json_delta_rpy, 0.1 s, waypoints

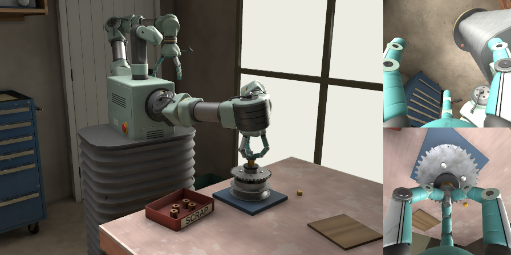R 294 -365 165, 0 0 -100, 98 21 0, 13, tips 0 -15 132, 13 8 132, -13 6 132. L 290 247 399, 0 0 -100, 0 -100 0, 142, tips 0 82 147, 71 -41 147, -71 -41 147. Base. Camera -576 -1396 636, 50 83 -26, 86 -51 0

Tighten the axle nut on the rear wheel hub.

{"right": {"position": {"x": 0.1, "y": 0.1, "z": -0.4}, "rotation": {"roll": -0.1, "pitch": 0.1, "yaw": 0.4}, "grip": 0.00, "thumb": {"thumb_x": 0.0, "thumb_y": 17.1, "thumb_z": -13.0}, "index": {"index_x": -22.0, "index_y": -13.9, "index_z": -19.9}, "middle": {"middle_x": 25.0, "middle_y": -11.0, "middle_z": -24.0}}, "left": {"position": {"x": 0.5, "y": 0.9, "z": -0.4}, "rotation": {"roll": -0.1, "pitch": 0.0, "yaw": 0.0}}, "base": {"forward": 0.0, "left": -0.3, "turn_left": 0.0}}
